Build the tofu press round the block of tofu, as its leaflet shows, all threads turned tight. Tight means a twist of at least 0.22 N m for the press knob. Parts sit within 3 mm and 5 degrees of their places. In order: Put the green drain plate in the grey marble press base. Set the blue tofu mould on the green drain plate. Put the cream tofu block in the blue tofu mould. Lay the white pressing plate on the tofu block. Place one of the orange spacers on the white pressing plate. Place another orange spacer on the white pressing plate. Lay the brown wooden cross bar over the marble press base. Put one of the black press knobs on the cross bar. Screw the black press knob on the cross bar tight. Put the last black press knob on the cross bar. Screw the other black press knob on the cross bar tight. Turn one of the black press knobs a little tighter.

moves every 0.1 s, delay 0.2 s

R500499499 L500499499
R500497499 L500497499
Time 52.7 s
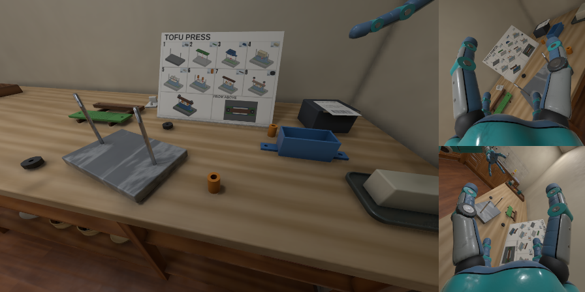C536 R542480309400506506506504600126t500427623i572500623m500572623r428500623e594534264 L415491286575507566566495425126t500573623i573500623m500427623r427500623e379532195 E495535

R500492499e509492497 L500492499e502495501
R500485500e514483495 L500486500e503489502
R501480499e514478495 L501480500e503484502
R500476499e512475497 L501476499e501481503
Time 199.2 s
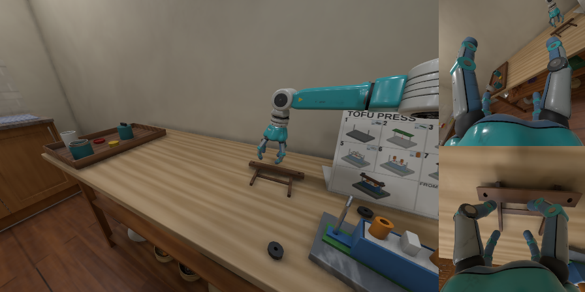C525 R551572377495600502533503406068t500459623i541500623m500540623r459500623e596505320 L397494240538507592593495463126t500573623i573500623m500427623r427500623e406538146 E469524

R504501501500501499500
R501499500
hold
hold
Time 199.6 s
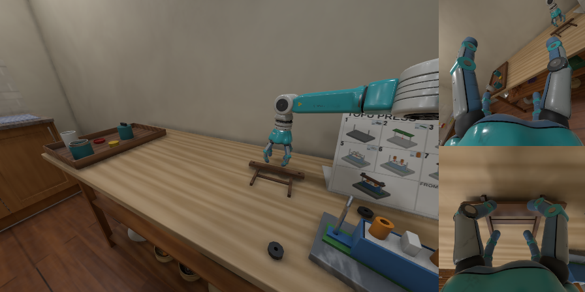C525 R555574378498600500530500405068t500459623i541500623m500540623r459500623e596506320 L397494240538507592593495463126t500573623i573500623m500427623r427500623e406538146 E469524

hold
R501499499 L500499500
hold
hold
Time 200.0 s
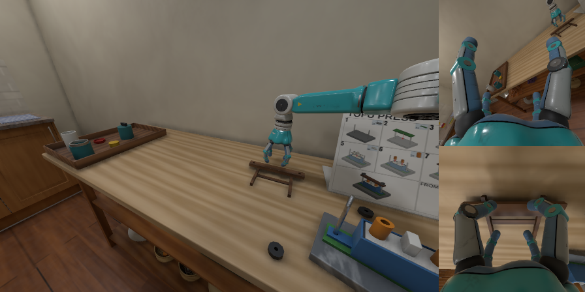C525 R555574378498600500530500405068t500459623i541500623m500540623r459500623e596506320 L397494240538507592593495463126t500573623i573500623m500427623r427500623e406538146 E469524

hold
R502507499
R503515498500499499500
R503519498
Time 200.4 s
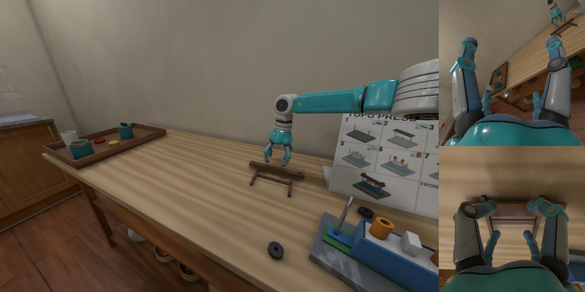C525 R555575378498600500530501405068t500459623i541500623m500540623r459500623e596506320 L397494241538507592593495463126t500573623i573500623m500427623r427500623e406538146 E469524

R501519499
R500515499
R500509500
R500504500
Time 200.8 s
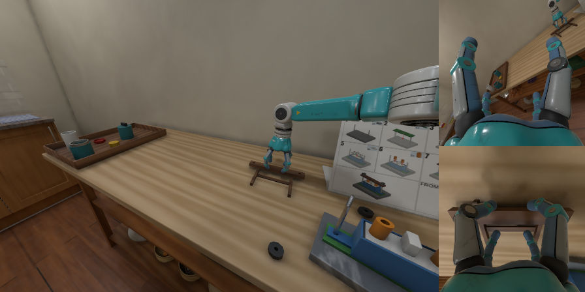C525 R556583378499600500531500405068t500459623i541500623m500540623r459500623e593510319 L397494241538507592593495463126t500573623i573500623m500427623r427500623e406538146 E469524

hold
hold
R500501500
R500502500
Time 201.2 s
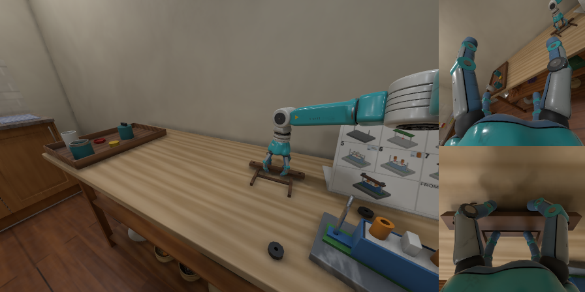C525 R556585378499600500531500405068t500459623i541500623m500540623r459500623e593510319 L397494241538507592593495463126t500573623i573500623m500427623r427500623e406538146 E469524

hold
hold
R500499499
hold
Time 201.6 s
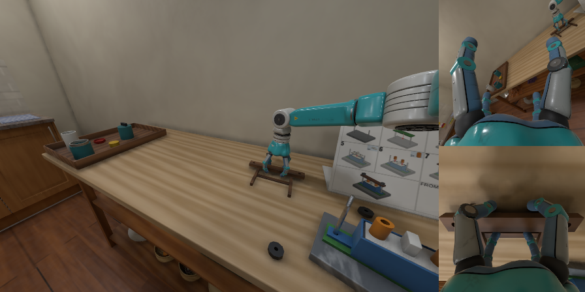C525 R556586378499600500531500405068t500459623i541500623m500540623r459500623e592511319 L397494241538507592593495463126t500573623i573500623m500427623r427500623e406538146 E469524

Rt500504500i496500500m500496500r504500500
Rt500505500i495500500m500495500r505500500
Rt500505500i495500500r505500500
Rt500505500i495500500m500495500r505500500
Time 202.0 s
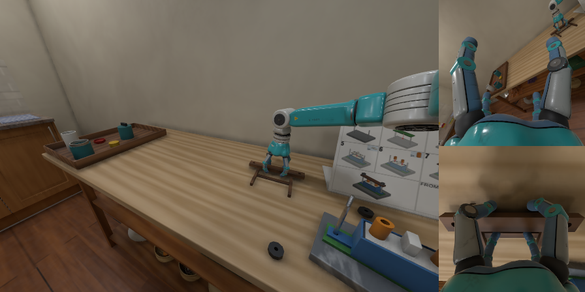C525 R556586378499600500531500405064t500461623i539500623m500539623r461500623e592511319 L397494241538507592593495463126t500573623i573500623m500427623r427500623e406538146 E469524

Rt500506500i495500500m500495500r505500500
Rt500506500i495500500m500495500r505500500
Rt500506500i495500500m500495500r505500500
Rt500506500i495500500m500495500r505500500
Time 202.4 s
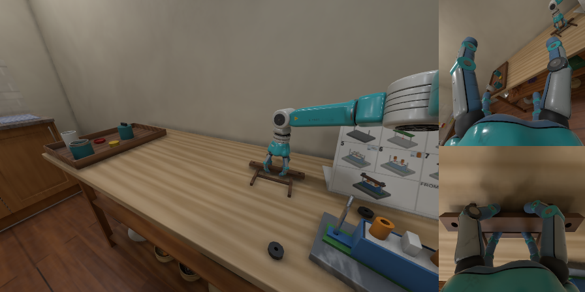C525 R556586378499600500531500405050t500469623i533500623m500532623r468500623e592511319 L397494241538507592593495463126t500573623i573500623m500427623r427500623e406538146 E469524

Rt500506500i495500500m500495500r505500500
Rt500500499i495500500m500500501r500500499
Rt500503499i498500500m500498500r502500500
Rt500512495i486500494m500484494r516500494
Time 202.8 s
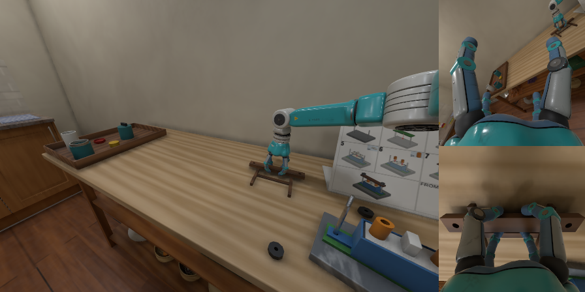C525 R556586378499600500531500405043t500473624i529500623m500530623r470500624e592511319 L397494241538507592593495463126t500573623i573500623m500427623r427500623e406538146 E469524

Rt500522491i474500487m500471486r529500487
Rt500526487i467500481m500465480r536500480
Rt500525487r534500481
Ri469500483
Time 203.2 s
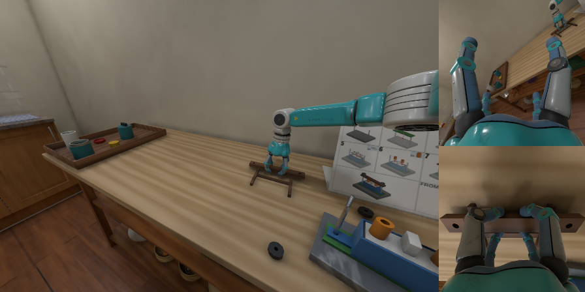C525 R556586378499600500531500405038t500475623i526500622m500527622r473500623e592511319 L397494241538507592593495463126t500573623i573500623m500427623r427500623e406538146 E469524

hold
hold
R500490500
R500480500
